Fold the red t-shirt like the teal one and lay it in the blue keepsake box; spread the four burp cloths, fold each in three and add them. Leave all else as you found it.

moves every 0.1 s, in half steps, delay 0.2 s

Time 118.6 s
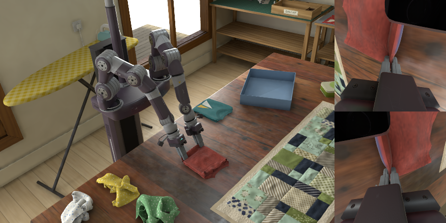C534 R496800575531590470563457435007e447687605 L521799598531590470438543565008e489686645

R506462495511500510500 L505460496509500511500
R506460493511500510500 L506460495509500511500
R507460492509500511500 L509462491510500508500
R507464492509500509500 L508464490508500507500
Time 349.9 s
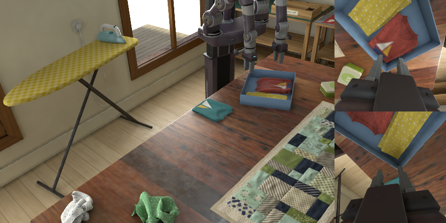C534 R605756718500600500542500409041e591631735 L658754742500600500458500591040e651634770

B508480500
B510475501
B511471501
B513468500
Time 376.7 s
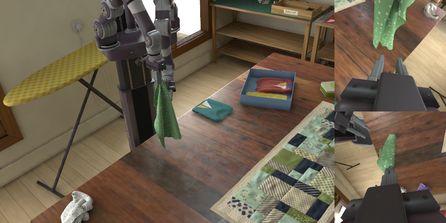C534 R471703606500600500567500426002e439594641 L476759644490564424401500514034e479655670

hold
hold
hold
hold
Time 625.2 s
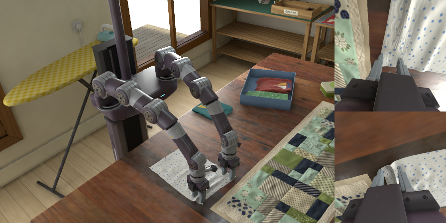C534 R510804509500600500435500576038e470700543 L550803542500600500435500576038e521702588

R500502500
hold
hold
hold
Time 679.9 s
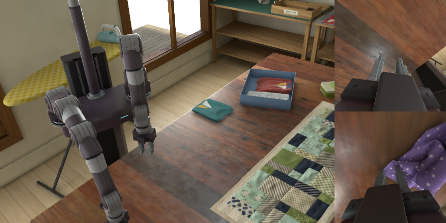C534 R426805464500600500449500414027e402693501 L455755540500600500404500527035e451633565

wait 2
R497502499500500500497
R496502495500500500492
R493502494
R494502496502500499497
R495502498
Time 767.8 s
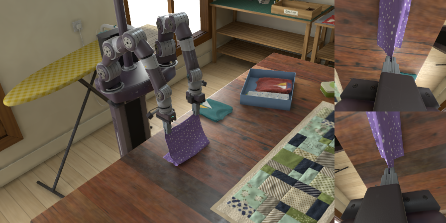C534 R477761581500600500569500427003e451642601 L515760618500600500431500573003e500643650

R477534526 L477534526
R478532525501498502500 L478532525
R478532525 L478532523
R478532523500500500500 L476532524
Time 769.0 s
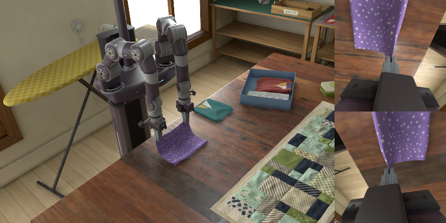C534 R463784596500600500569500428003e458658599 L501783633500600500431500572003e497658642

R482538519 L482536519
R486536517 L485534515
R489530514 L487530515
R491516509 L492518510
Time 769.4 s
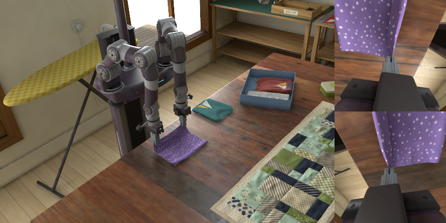C534 R459793600500600500569500428003e461666598 L497791637500600500431500573003e496666639

R495504504
hold
hold
R502496499499500498500 L500496500
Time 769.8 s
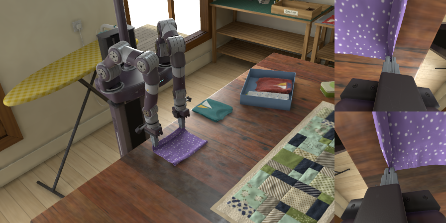C534 R457796601500600500569500428003e462669598 L496795638500600500431500573003e495668639

R507482492495498494500 L506482493492498497500
R515468485491498489500 L514468487485496496500
R520464480489498485500 L517464484482496495500
R522470477488498483500 L520470480481498493500
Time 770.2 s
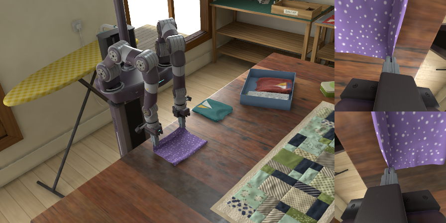C534 R459793599504600497570495428003e460665599 L497792636501600495430505571003e496665641

R523478474486498484500 L522478477481500491500e509484509
R527484473486500484500 L525484473481500491500e512492508
R529488472486500484500 L529488472481500491500e512498508
R529492472486500482500 L531492471481500491500e515504504
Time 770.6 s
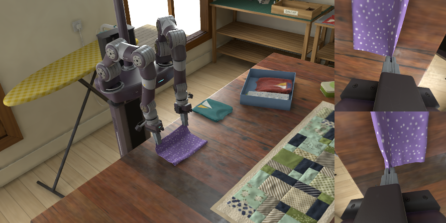C534 R465788594516598488569481430003e458662599 L502787632507598481430518569003e498661643

R529498472486500482500 L531496471480500489500
R530504469485500481500 L530504469477498488500
R528508470486500482500 L529510472480498489500
R527512473486500484500 L528514474483500490500
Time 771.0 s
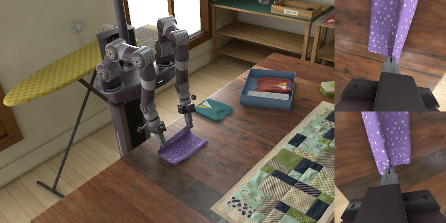C534 R471788588528594478565465433003e458664598 L509787625513593467432533565003e501664644

R526516475490500487500 L526514475485500491500
R522518477491500489500 L522516477488500492500
R520518480492500493500 L520520480490500493500
R516520482493500494500 L517522484493498494500
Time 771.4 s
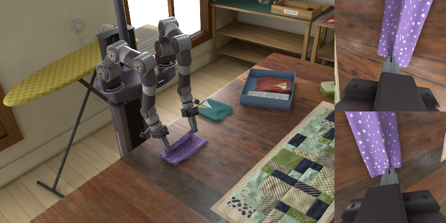C534 R477792582537588471562454436003e458671596 L514790619519589457434543561003e503670643

R514520487 L514520487
R511520491 L510520489
R507520492 L507522492
R504522494 L505522496
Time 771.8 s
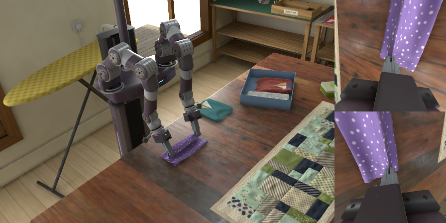C534 R480796579539587469560450438003e460676595 L518795616521587455434547559003e505676642

R503518497504500505500 L503518497507500501500
R502514499509500511500 L502514499513500505500
R502510499511500515500 L502510499517500508500
R502508499512500517500 L500508500517500510500
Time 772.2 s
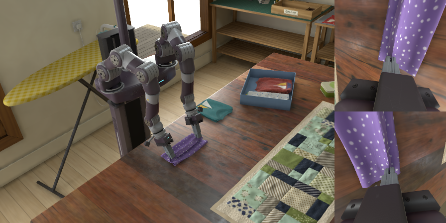C534 R481800577537588471562453437003e460679594 L519799615521588458434544561003e506679641

R502506499514500518500 L500506500519500509500
R498506501514500518500 L500506500522500510500
R498506501514500518500 L498506501522500510500
R498504501515500519500 L498504501522500510500
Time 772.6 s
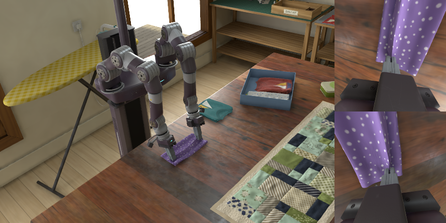C534 R481803577524595481567469432003e462678593 L519801615514595472431529566003e507678638

R499502503515500519500 L498504501522500510500
R499504503515500519500 L498504501523500512500
R501506502518500520500 L498506501524500514500
R500506500519500522511 L500506500525500513511
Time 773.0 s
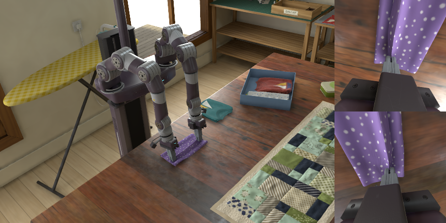C534 R481804577511599491570486430003e463678592 L519802615506599488430513570003e508678636

R503502497511500515500 L503504497517500508500
R504498494502500505516 L506500495505500502516
R505498496 L506498495
R505498496500500500507 L505498496500500500507
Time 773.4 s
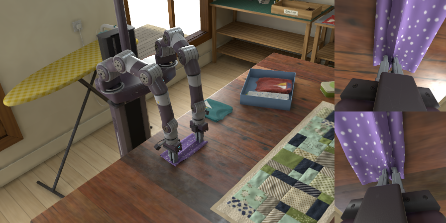C534 R482805576500600500571500429020e464680590 L520803614500600500429500571021e510680633

R506498495 L505498496
R506498493500500500507 L506498495500500500507
R505498496 L506498493
R505498496500500500507 L505498496499500498507
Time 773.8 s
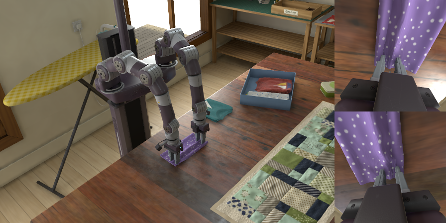C534 R484805575500600500571500429034e465681590 L521803612500600500429500571035e511681633

R505498496 L503498497
R505496496 L505496496
R505486496 L506486495
R506476495500500500497 L506476495500500500497
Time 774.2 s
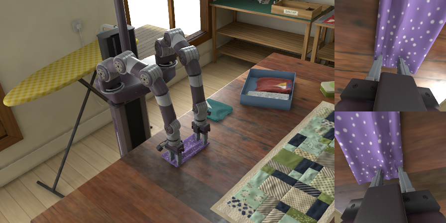C534 R485804574500600500571500429041e465681590 L522803611500600500429500571042e511681633

R506470493 L506472493
R506472493 L506472493
R506476493 L506476493
R507478492 L507478492
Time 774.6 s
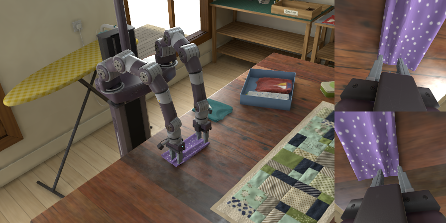C534 R486799572500600500571501429038e464677590 L524798610500600500429500571039e511677634

R505486496 L505486496
hold
hold
hold
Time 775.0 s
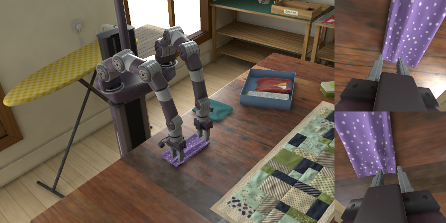C534 R487797571500600500571501429038e464676590 L525795608500600500429500571039e511675634

hold
R507516510503500501508 L496516491502500504508
R512532517504500505500 L494532483505500506500
R510534513 L498534486
R504524505 L499526494
R499516503 L498518501
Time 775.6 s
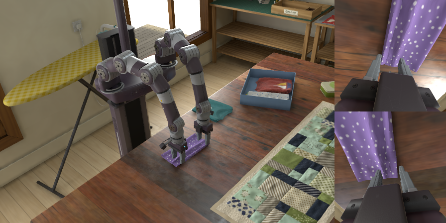C534 R489801573497600502571503430046e465679590 L525800606498600503429496571047e512679632

R496514502 L497512503
R498510501 L499508503
R500506500 L500506500
hold
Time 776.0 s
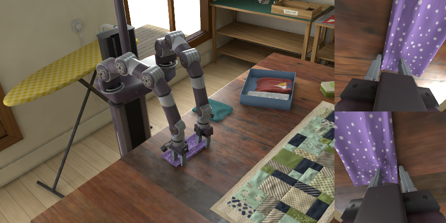C534 R489805573497600502571503430046e466684590 L525804606498600503429496571046e512684631

hold
hold
R495500504500500500496 L495502504500500500496
R493500508500500500492 L493502508500500500491
R493500508 L493502508
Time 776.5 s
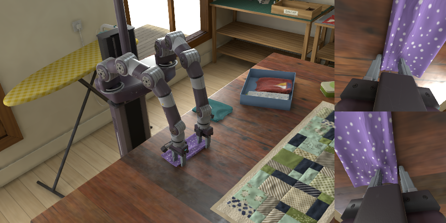C534 R489805573497600502571504430045e467685590 L525804606497600503429496571045e512684631

R494500507500500500495 L494502507497500499496
R494500507 L494502507
R494502507500500500496 L494502507500500500495
R494500505 L494502507
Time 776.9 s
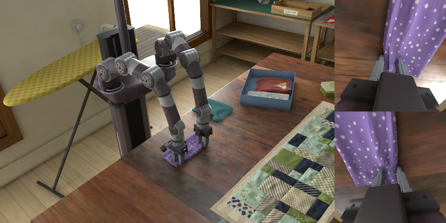C534 R488805574497600502571504429033e467684591 L524804607498600502429497571033e511684632

R494500505500500500495 L494502507500500500496
R494502505 L494502507
R494502507500500500496 L494502507500500500496
R493500508 L493502508
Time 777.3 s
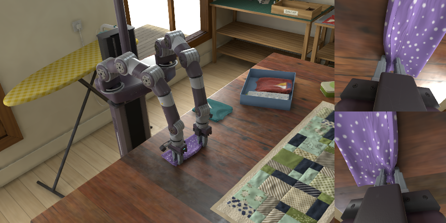C534 R487805575497600502571504429024e466684591 L523804607498600503429497571024e511683632

R494502507500500500496 L494502507500500500496
R494502505 L495502509
R494502505502500499495 L494502507500500500495
R494502507 L493502508
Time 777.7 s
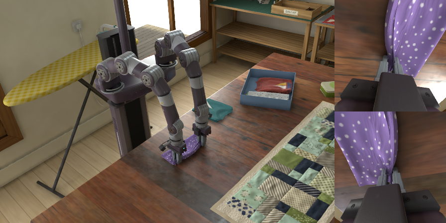C534 R487805576497600502571504429016e466683591 L522804608498600503429497571016e511683632

R494502507500500500494 L494502507500500500494
R493502508500500500494 L494502507500500500494
R493502508 L493502510
hold
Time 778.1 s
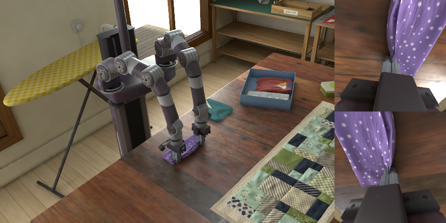C534 R486805576497600502571504429004e466683591 L521804609498600503430497571005e510683632

R495502504
hold
hold
hold
hold
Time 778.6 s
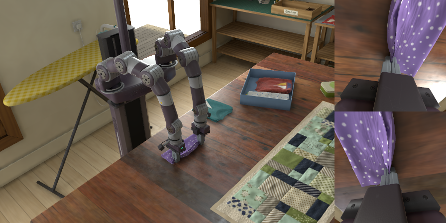C534 R486805577497600502571504429004e466682591 L521804610498600502430497571005e510682632

R493478508499502498500 L490478511498502501500
R486452513497504497500 L483454516497504499500
R485438515497506497500 L485438515496504495500
R484438518497506497500 L489438514498506496500
R485440520499510498500 L497438508499510498500
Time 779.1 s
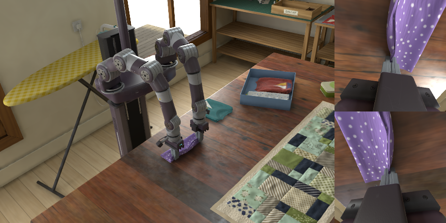C534 R484798579499600501569501428004e465674593 L519796612499600501431499572004e508674634

R487440521500514500500 L502440504500514500500
R486440524501516502500 L504440505500516500500
R485440526501516502500 L504442505500516500500
R486444528500516500500 L504444505500516500500
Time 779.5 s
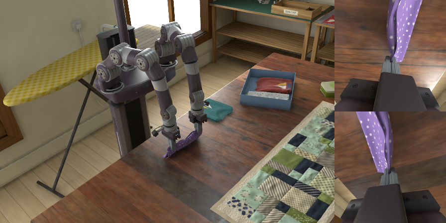C534 R481787582500600500563500423004e462664596 L518785613500600500437500577004e507665637

R488450527500516500500 L503448503500516500500
R493456527502522499500 L502456499500522500500
R496460526503528501500 L503460497502528499500
R497462528501532502500 L507462492502532499500
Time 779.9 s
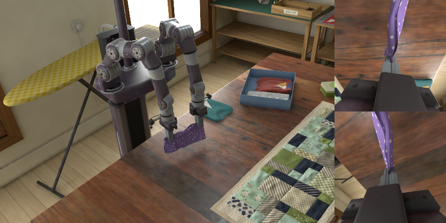C534 R479774588500600500551499414004e458651602 L519773613500600499449501586004e506654642

R500464529500534500500 L510464489500534500500
R501466532500532500500 L514464487500532500500
R504466533502532499500 L517466484500532500500
R507468534502532499500 L520468480500532500500
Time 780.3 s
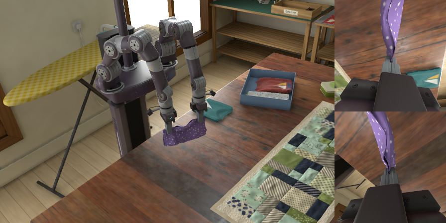C534 R479767594500600499530499405004e455644608 L522766611500600500470500595004e505650644

R509472535502534499500 L521472478500534500500
R509476535501532502500 L522474475500532500500
R512476536500532500500 L523476472500532500500
R515480539502532499500 L525478469499532498500
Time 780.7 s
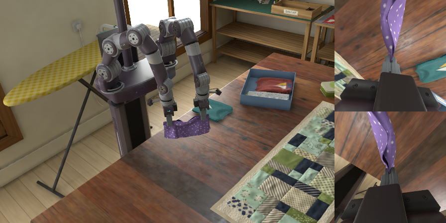C534 R481761601500600500506500400004e454640614 L526760606500600500494500600004e506648644

R516482537502532499500 L524484471499530498500
R510490522502520499500 L516490482500520500500
hold
hold
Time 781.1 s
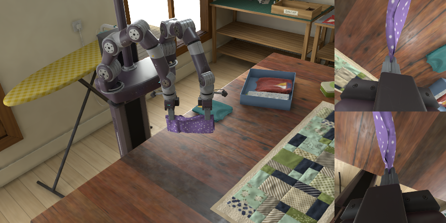C534 R484758608500600500486500401004e454637619 L531756601500600500514500599004e508649643

hold
hold
hold
hold
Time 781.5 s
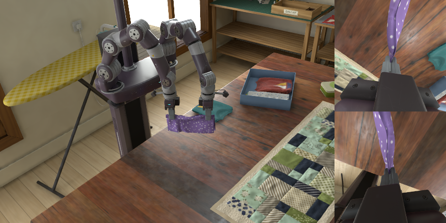C534 R484758608500600500486500401004e454638619 L531756601500600500515500599004e508649643

hold
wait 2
B500502500
B499506499
B498512497
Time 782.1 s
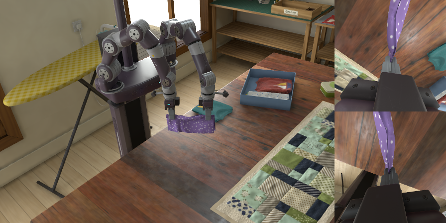C534 R484758608500600500486500401004e454638619 L531756601500600500514500599004e508649643

B497518496
B496524496
B495530495
B494536493
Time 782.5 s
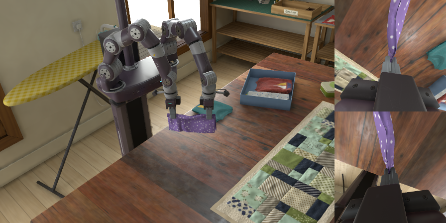C534 R487758611500600500485500401004e458638624 L534756604500600500515500599004e513649648

B494541492
B493545491
B493550491
B492554490
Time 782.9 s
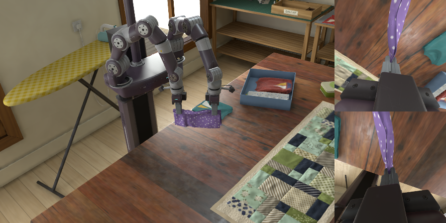C534 R496758622500600500483500401004e468638636 L543756614500600500517500598004e523649658

B491558489
B490562488
B490566488
B490568487
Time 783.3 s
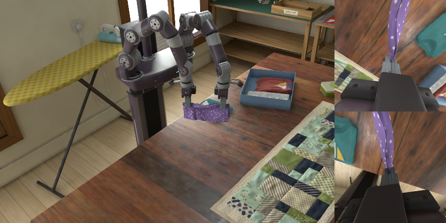C534 R510758637500600500480500402004e483638653 L557756628500600500520500598004e539649674

B489571486
B489573486
B489574487
R499498503 B489576486
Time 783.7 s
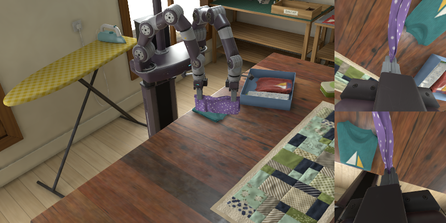C534 R529758656500600500476500403004e503638673 L575756645500600500524500597004e559650691

B489576486
B489576485
B489575486
B489574486
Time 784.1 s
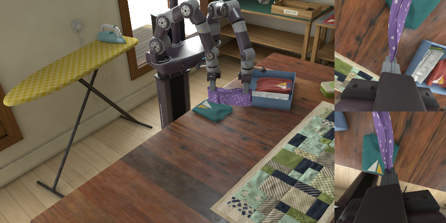C534 R550758676500600500472500404004e524638694 L596756663500600500528500596004e582650710

B489573486
B489571486
B490569487
B490566488
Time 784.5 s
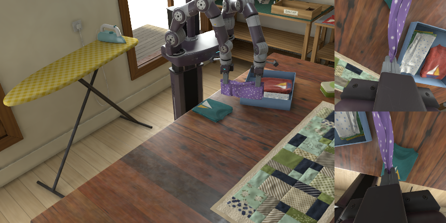C534 R571758694500600500468500405004e546638713 L616756679500600500532500595004e604650727

B490563488
B491559489
B492556489
B492551490
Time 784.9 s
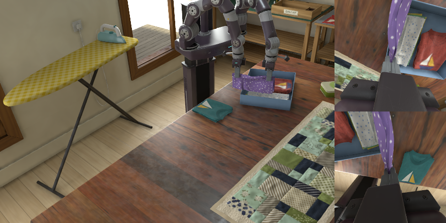C534 R590758710500600500465500406004e565638729 L635756693500600500535500594004e624650741

B493546491
B494541493
B495536493
B495531494
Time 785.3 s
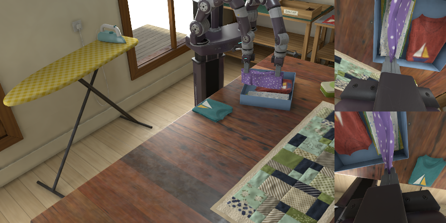C534 R606758721500600500462500407004e580638740 L650756703500600500538500592004e639650750

B496526495
B497520497
B498513498
B498507498
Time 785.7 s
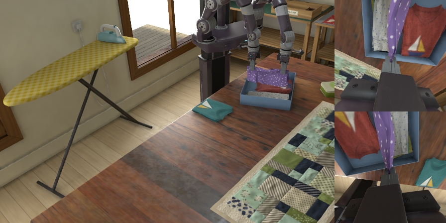C534 R615758728500600500461500408004e589638746 L659756709500600500540500592004e648650756

hold
hold
hold
hold
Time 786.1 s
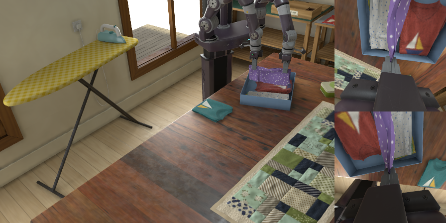C534 R616758729500600500460500408004e590638748 L660756710500600500540500592004e649650757

hold
hold
hold
hold
